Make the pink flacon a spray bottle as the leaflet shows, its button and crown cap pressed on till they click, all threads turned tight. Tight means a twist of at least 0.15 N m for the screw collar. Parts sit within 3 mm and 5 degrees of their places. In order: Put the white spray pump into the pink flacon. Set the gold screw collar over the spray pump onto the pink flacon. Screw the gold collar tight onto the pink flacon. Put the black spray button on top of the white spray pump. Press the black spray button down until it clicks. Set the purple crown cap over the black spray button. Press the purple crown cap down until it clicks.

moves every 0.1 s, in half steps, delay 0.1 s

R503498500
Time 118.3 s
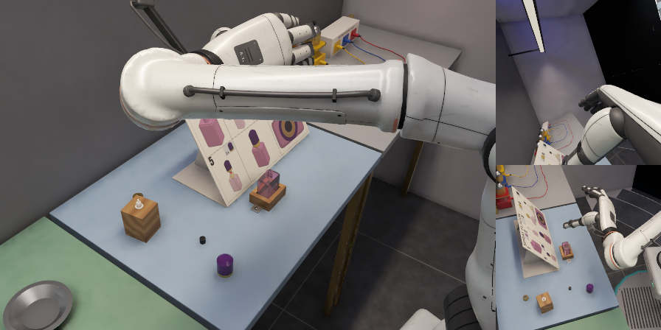C539 R505579430499544590593468517136t521485675i530648677m506649678r482650673l460647646e577564342

Ri499500500m500498500
Ri497500500m500473498r500485502l500497502
Ri494500500m501437479r501441491l502469509
Ri493500499m502422446r502416458l509424494
Rm503444439r503428424l511413455
Rm502476456r501467433l506445432
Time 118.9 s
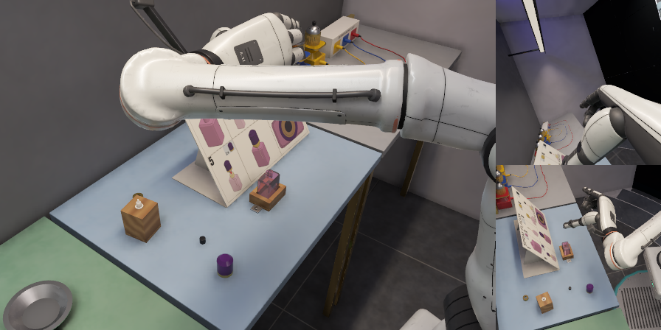C539 R505579430499544590593468517104t521484675i523646677m507573641r484574648l466590650e577564342

Rm501495483r501494464l502484451
Rm500498491l501501481
Ri499501500m500500493r501500497l501501494
R503488502497500500500t500506501i499496500l501501495
R503472502493498502500t500511501i500490500l500501496
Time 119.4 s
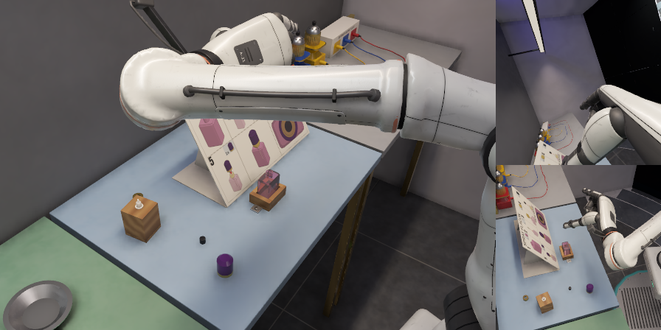C539 R505579430499544590593468517097t521484675i521644678m509562607r486557594l470555588e577564342

R494472501485494503500t500513501i500488500
R483484499474490500500t500513500i500489500
R474498500468486495500t500512500i500488500
R474506500468484495500t500513500i500488500
R473510499468482495500t500513500i500489500
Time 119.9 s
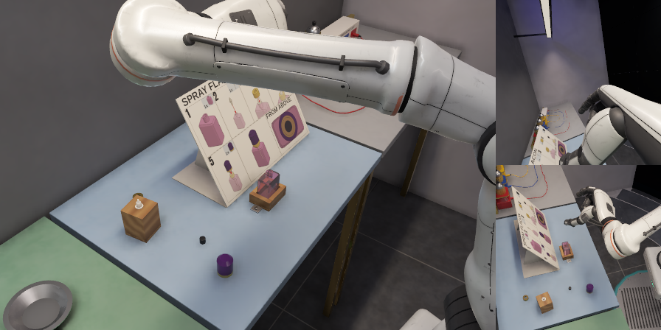C539 R500576430493562578591472530068t522504676i521624678m509562605r486557593l469555585e576564343

R473512499468480495500t500512500i500488495
R473512499469478493500t500510499i500488489
R474512497471478495500t500509494i501488482
R474512497471476495500t500510486i502489483
R473514499473474496500t500509485i502490490
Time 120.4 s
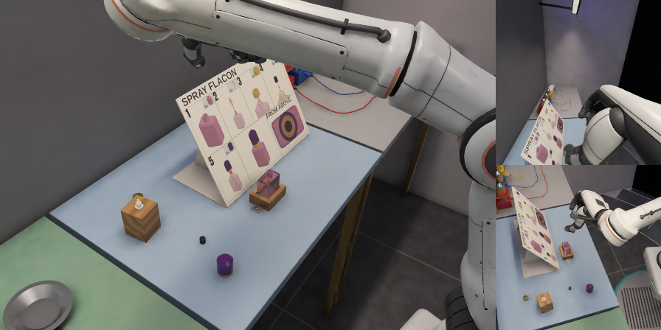C539 R491581428485582555582479553039t522523673i522603663m509562605r486557593l469555585e573565344

R472516500473474496500t500503491i502490496
R472516500473472496500t502506490i501494499
R473516499474472497500t502510493i500496500
R474518500477472497500t502511495i500498500
R472520500478470498500t501508498
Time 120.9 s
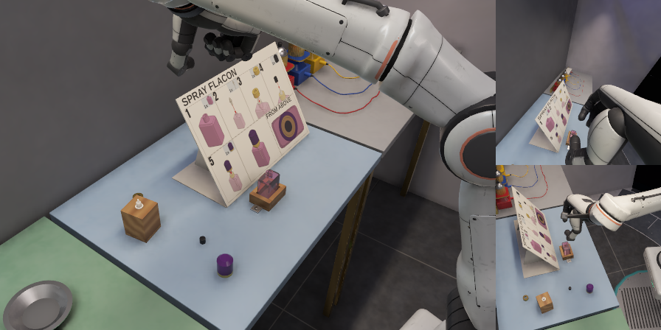C539 R482587426479594528565492576021t524536655i524593657m509562605r486557593l469555585e570567347

R472520500478470498500t500502499i501492497m500500498r500501499l501500498
R474520500478468498500i500499500m500500501r500500501l501500500
R473524502480468499500t500500499i500498499m500500501r500500501l501500500
R473526502482468501500t501508498i501494498m500500498r500500497l500501498
R473526502482468501500t501502501i500501501m500501500r500501500l500500499
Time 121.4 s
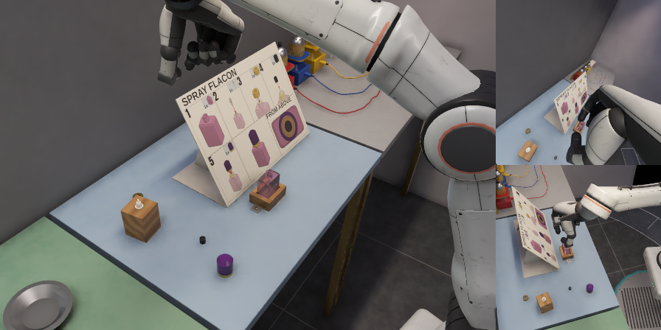C539 R474593425478598502540507591014t524540654i525590656m509561605r486557594l470555585e567568351

R475528503480468502500r500500501l500500501
R476530501482468503500i499505502l500499502
R478532503483468505500m500500501
R476532501483468505500
R476534504482466506500
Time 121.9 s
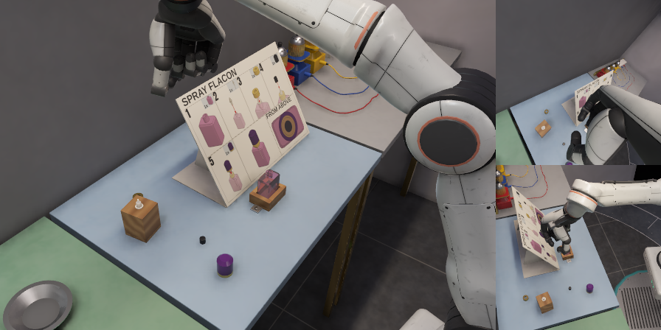C539 R466602425481596480511523597013t525542655i525591657m509562605r486557594l469555585e564570356

R478536505484466508500
R478538505484468510500
R479540504486468512500
R481544505486468514500
R482546506486468514500
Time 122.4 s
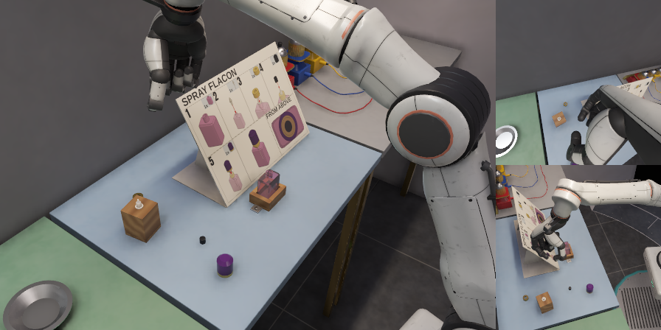C539 R459612425485590460478536591014t525542655i525591657m509562605r486557594l469555585e562573362

R484548508486472517500
R484550508485472519500
R487552507485474522500
R487558510486474524500
R488560508488476528500
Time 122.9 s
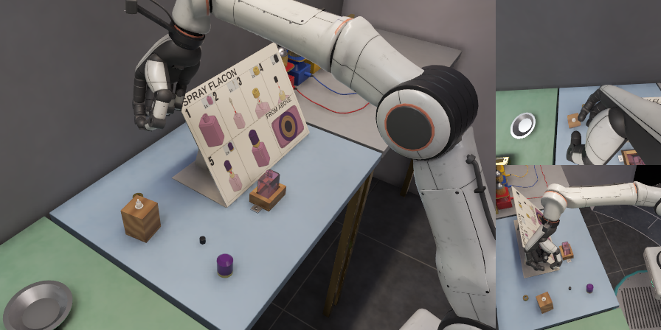C539 R454625426485582444448541575014t525542655i525591657m509562605r486557594l469555585e561575369

R490564510489480530500
R493568509489486532500
R496574512490490535500
R498580512491494537500
R500584513494500536500
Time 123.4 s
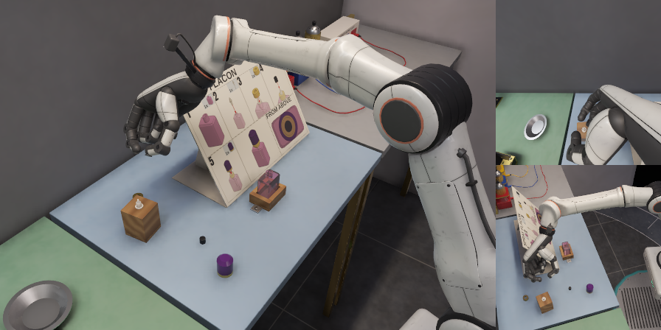C539 R450643428474570434425529560014t525542655i525591657m509562605r486557594l469555585e562578376

R504586514498508534500
R507584513502514530500
R508584512506518525500
R510582510508522519500
R514572508508522512500
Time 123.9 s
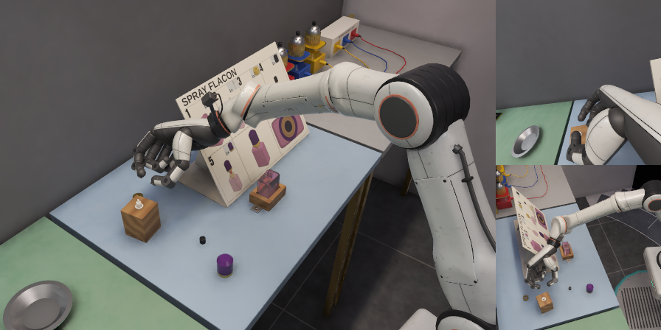C539 R449665433451561438425507566014t525542655i525591657m509562605r486557594l469555585e564580380

R512556504508518506500
R509534502506512502500
hold
hold
hold
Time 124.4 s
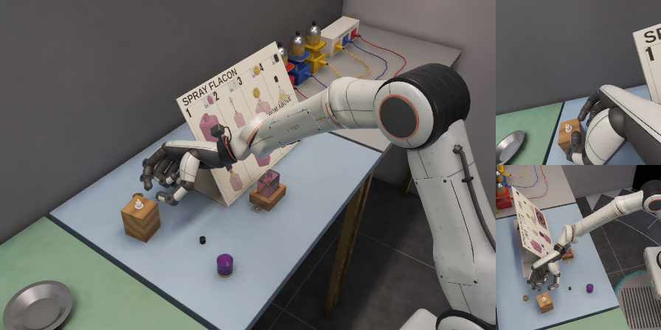C539 R450675435442562447433500574014t525542655i525591657m509562605r486557594l469555585e564580380

hold
hold
hold
R502496497
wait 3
R482500491502500501500
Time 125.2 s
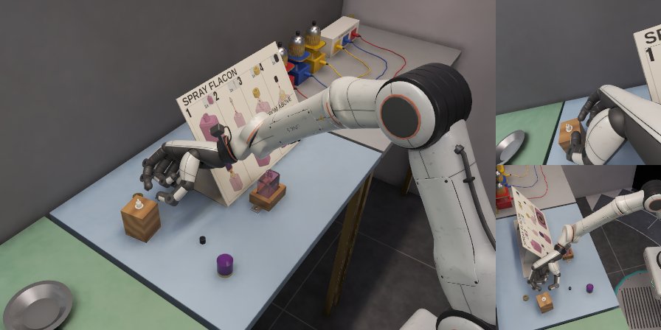C539 R450675434442562447433500574014t525542655i525591657m509562605r486557594l469555585e564579380

R462502483
R460510476502498501500
R470514476503500502500
R485516483
R496512492
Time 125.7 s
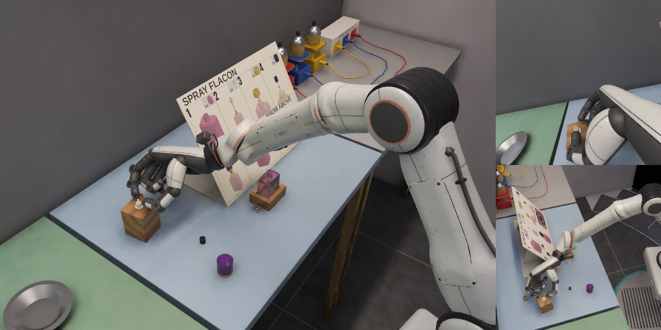C539 R442677430442562447432499573014t525542655i525591657m509562605r486557594l469555585e560581379

R501506498
hold
R503498500
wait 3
R501500498
R501502498
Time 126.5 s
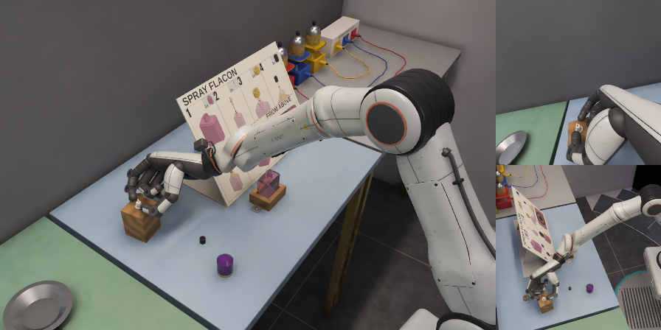C539 R441679429441562448432498574014t525542655i525591657m509562605r486557594l469555585e559582379

R503498500
Rt499500500
hold
R501498498
hold
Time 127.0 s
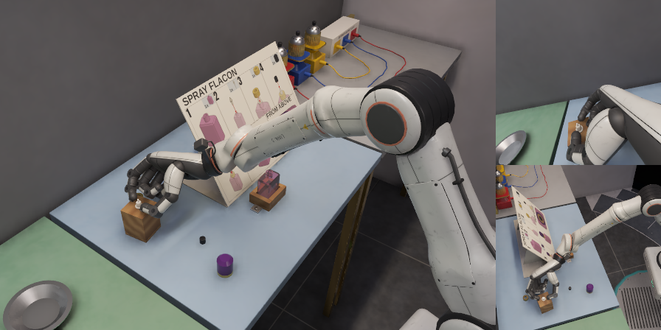C539 R441679429441562448432498574013t525542655i525591657m509562605r486557594l469555585e559582379

hold
R502498501t500501500i500499500
R500496503t500505500i501495500
hold
Ri501495500
Rt500502500i500495500
Ri500495500
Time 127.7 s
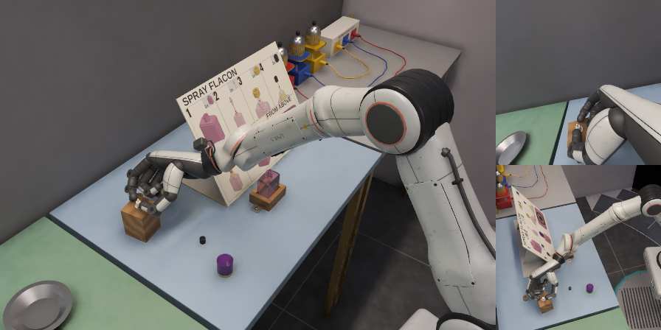C539 R441679430441562448432498574006t525547654i526587657m509562605r486557594l469555585e559582380

Rt500497500i500495500
Ri501494500
Ri501494500
R501494498i501494499
R501476498t500503500i500499499
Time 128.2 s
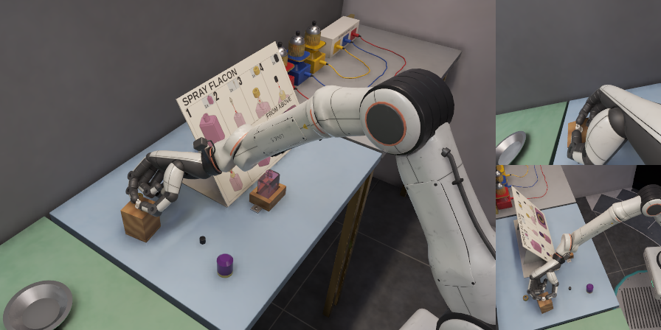C539 R441679430441562448432498574005t525544655i526579657m509562605r486557594l469555585e559582380

R503454500t500506499i500497498m500500499r500500498l501501498
R503438500t500508498i500496498m500499495r500500496l501501496
R503436500t501507498i501495498r500500496
R501434498t500504501i500499501m500500502r500500502l500500501
R504430498t500503502
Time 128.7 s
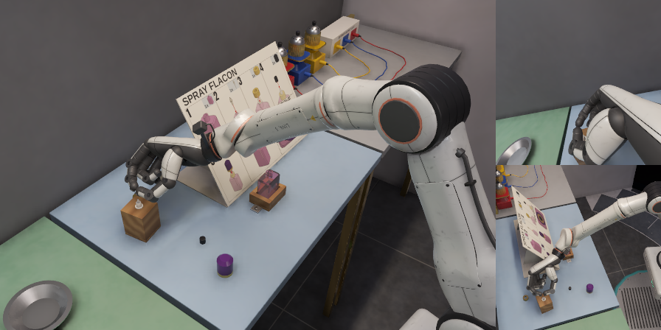C539 R441667430441562448433498574000t525552653i527573655m509561601r486557591l470556582e563578376

R506424499499502502500t499503502
R513420503499504502500t500505500
R538426513500508500500t500505500i500499500
R565440524500510500500t500502499i500498499r500500499
R586470533500510500500t500502499i500496499m500500497r500501497l501500498
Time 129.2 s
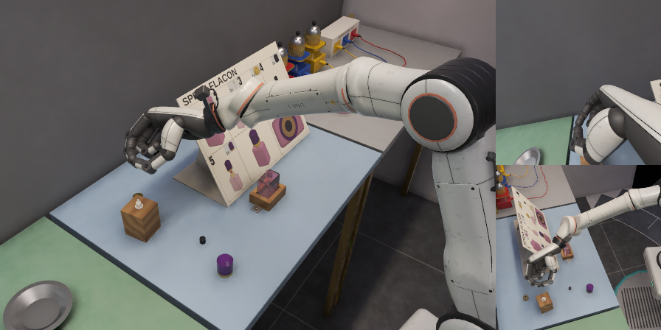C539 R445648431439562450436498576000t525557655i527575657m509561605r486557594l469556584e570571368

R595500535500510500500m500500496r500500496l501500496
R598516537498510499500m500500495r500500496
R598518537498510499500m500500496r500500496l500501497
R598520537500510500500m500500496r500501497l500501497
R599520536500510500500m500501497r500501497
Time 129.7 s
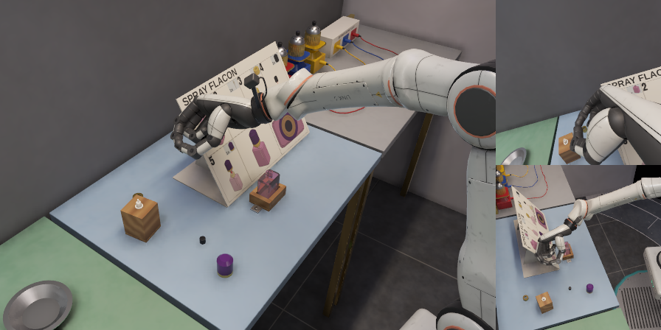C539 R469646441434562457444498583000t524556655i527574657m509562600r486557589l470556580e581567363

R598520537500510500500i500499498
R598520537498510499500
R597520536498510499500
R598518537500510500500
R597520536501510498500r499501500
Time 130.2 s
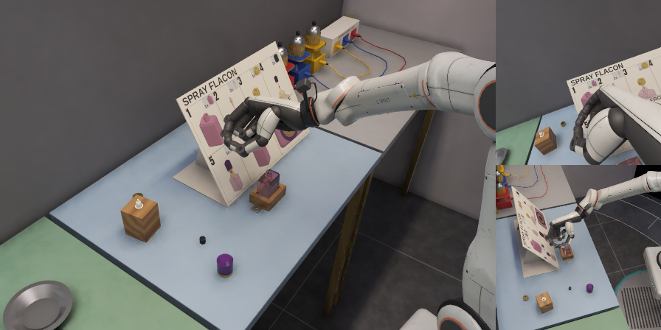C539 R495651452430561464454498589000t524556655i527574656m509563597r486558586l470557578e588566362

R592520535500510497500
R576516527498508499500
R553512520500506500500t500501498
R527506508
Rt500501499
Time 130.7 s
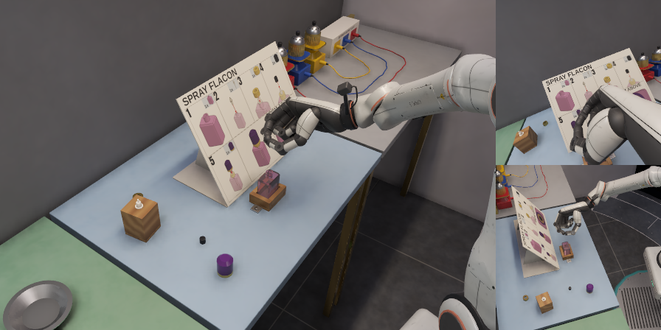C539 R517655460427562471461498592000t524557655i527574656m509563597r486558586l469557578e592566363

hold
hold
hold
hold
R494478498500498500500t500500499i500501500
R482458493500496500500t500494500i499508500m499500503r500500503l501500502
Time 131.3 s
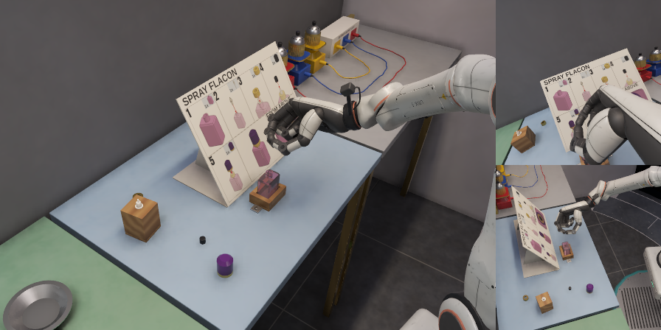C539 R518656460427562471462498592000t524556654i527574656m509563597r486558586l469557578e593566363

R454460481500492500500t500487501i498516501r500501504l500500502
R424476470500490500500t500486501i498517501m500500503r500501505l500499502
R407484466500490500500m500500503r500500503l500500502
R405488465500490500500t500496500m500500503r500499502l500500502
R406490464500490500500i500501500m500500503r500499502l501500502
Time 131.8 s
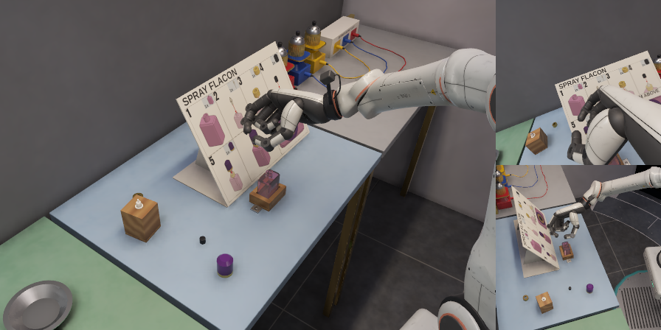C539 R503648455429562466455499589014t524542655i525592657m509563601r486559591l469556581e590565361

R408490465502490501500i500499500m500500503l501500502
R407488466502490501500r500499502
R405488465499490502500r500499501l500499502
R405492465499492502500m500500501
R408498465502492501500t500501500
